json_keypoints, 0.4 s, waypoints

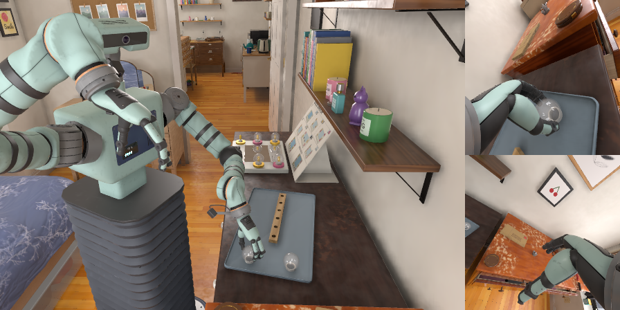R 453 -332 493, 0 0 -100, 100 0 0, 81, tips 13 -10 103, 18 89 104, 3 90 105. L 495 -11 38, 0 1 -100, -93 36 0, 42, tips 13 -11 104, 18 -66 105, 4 -66 105. Base. Camera 810 -661 713, -44 79 -43, 88 48 -2
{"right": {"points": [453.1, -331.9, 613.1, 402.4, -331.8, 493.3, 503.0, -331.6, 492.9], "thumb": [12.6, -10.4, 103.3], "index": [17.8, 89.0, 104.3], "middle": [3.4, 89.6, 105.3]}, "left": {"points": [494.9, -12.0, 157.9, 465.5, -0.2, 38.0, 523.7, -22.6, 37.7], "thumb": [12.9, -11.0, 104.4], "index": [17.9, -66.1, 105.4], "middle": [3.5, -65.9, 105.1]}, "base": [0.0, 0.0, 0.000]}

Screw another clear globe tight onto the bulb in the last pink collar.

{"right": {"points": [453.1, -332.1, 613.0, 402.4, -332.0, 493.2, 503.0, -331.8, 492.9]}, "left": {"points": [493.0, 0.3, 213.8, 470.9, 9.2, 93.9, 514.5, -7.4, 93.7], "thumb": [13.9, -22.9, 103.6], "index": [17.9, -58.0, 104.3], "middle": [3.5, -60.9, 104.0]}, "base": [-0.1, 0.1, 0.000]}
